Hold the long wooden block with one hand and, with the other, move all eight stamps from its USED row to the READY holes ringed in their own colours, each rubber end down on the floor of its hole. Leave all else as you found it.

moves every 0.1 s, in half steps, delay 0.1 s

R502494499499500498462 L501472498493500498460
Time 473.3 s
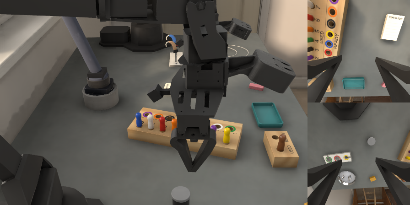C531 R508576340499600500516500599066 L524596437500600502516498599066

R506494506501500496500 L508460500487502498460
R515496514500502494500 L520442502475506495460
R524500530499504490500 L537428503462510493460
R531504547498504488500 L552416499451514490460
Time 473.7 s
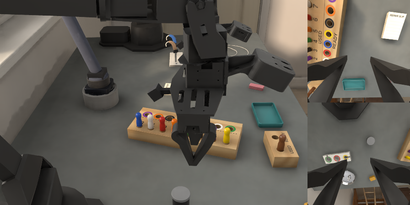C531 R508576341500600500516500599041 L525598437499600499518501598041

R539510567498506486500 L560424490447516489464
R548514588498508486500 L563436479445518490500
R555518605497508484500 L559442467445518490500
R558520616497508482500 L556442458445518490500
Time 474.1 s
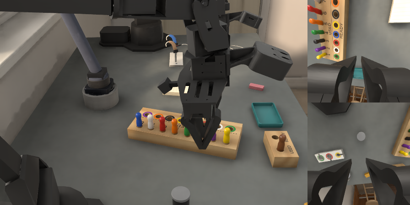C531 R514579353507600498522500597028 L535594435501596473529525592000

R558524620497508482500 L549456449447518489500
R558526620499510482500 L541482442450518492500
R558530620499510482500 L531494436452518494500
R558534620499510482500 L522498435452518494500
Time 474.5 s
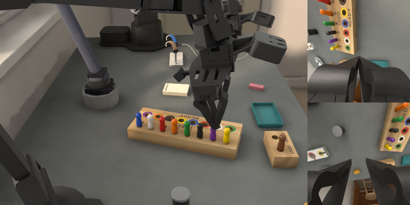C531 R523584370514599496529500596028 L541593426500587450540546579000

R556536615499508482500 L511508434453518496500
R552536608497508482500 L501510435453516496500
R544534591497506484500 L490512438453516496500
R537532572498504488500 L477514444453516496500
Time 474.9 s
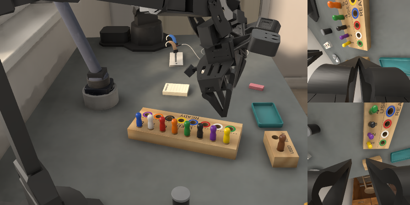C531 R530590386522597492535500594028 L541596416495572431550561561000

R526530551499504490500 L471514454457514496500
R516532531 L471514465464510498500
R507524517498502494500 L476508476475506499500
R505514509
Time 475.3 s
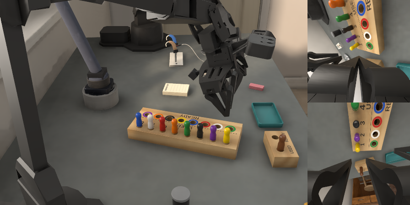C531 R532595391524597491537499593028 L537599411491559420556570544000

R501508504
hold
hold
R501510498501500502500 L501492498496500501500
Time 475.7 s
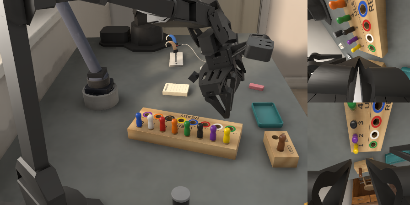C531 R533597392525596490537500593028 L536600410490556417556572542000

R504526493502502506500 L506494494
R505546488502504508500 L510506493497500503500
R507562488 L514524492497500505500
R503566491501504504500 L515534493
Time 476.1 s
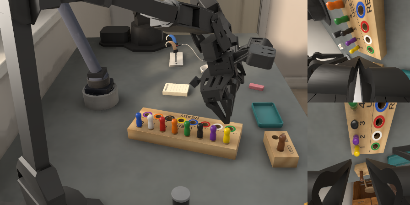C531 R533601391522597490538501593028 L536602409489556418555573542000

R501560498 L511542496499498502500
R500548500500502500500 L508536500
R500536500 L506528500
R500524500 L506528505501500498500
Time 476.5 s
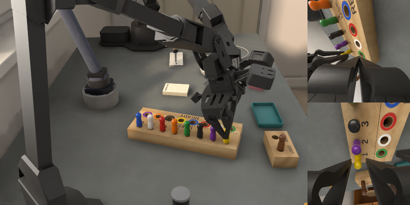C531 R533610390521597490539501592028 L537610409488556418554573542000

L504536513506504494500
L503534516508504491500
hold
hold
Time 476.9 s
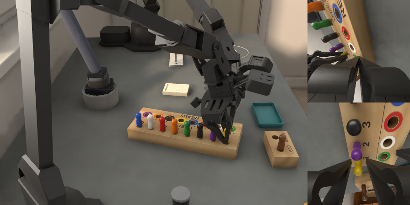C531 R533613390521597490539501592028 L537613410488557418555572542000

R501500502499500498472
hold
hold
hold
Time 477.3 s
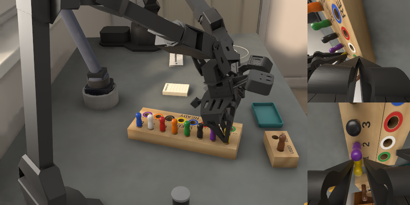C531 R533613390521597490539501592015 L537613410489557418556572542000

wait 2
R502494501
R507480504505500496500
R512466507508500493500
R512450507
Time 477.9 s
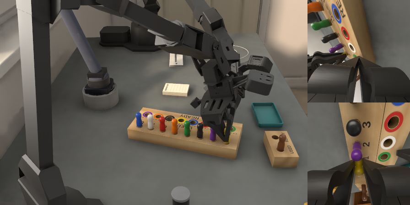C531 R533613390521597490539501592012 L537613410489557418556572542000

R513434509508500491500
R511414509
R509398510510500491500
R506374513510498491500
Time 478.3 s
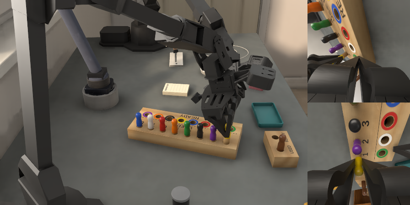C531 R533607390521597490539501592012 L537613410489557418556572542000

R493366519514496492500
R464392540520498490500
R432432565528500487500
R412470583533502484500
